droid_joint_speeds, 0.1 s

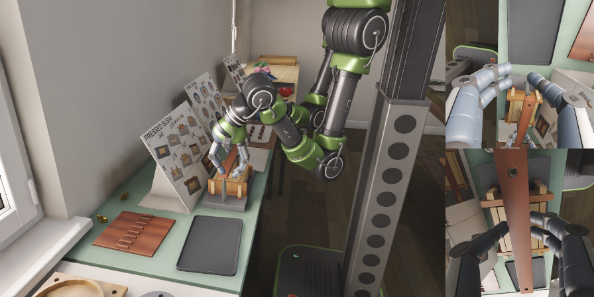R joints -50 14 108 -27 -94 -139, 426 125 932, -3 2 -100, -100 -1 3, 24, tips 0 -22 144, 12 19 146, -12 20 146. L joints 41 2 139 24 -106 157, 376 421 1009, 0 0 -100, 100 6 0, 20, tips 0 19 145, 12 -18 146, -12 -18 147. Torso joints 621. Base. Camera 199 1185 1428, 23 -88 -41, -97 -25 0

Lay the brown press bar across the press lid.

[-0.02, -0.01, -0.01, -0.01, 0.00, 0.03, 0.93, 0.000, 0.000, 0.000, 0.000, 0.000, 0.000, 0.000, 0.000, 0.000, 0.00, 0.00, 0.00, 0.00, 0.00, 0.00, 0.84, 0.000, 0.000, 0.000, 0.000, 0.000, 0.000, 0.000, 0.000, 0.000, 0.000, 0.000, 0.000, 0.00]
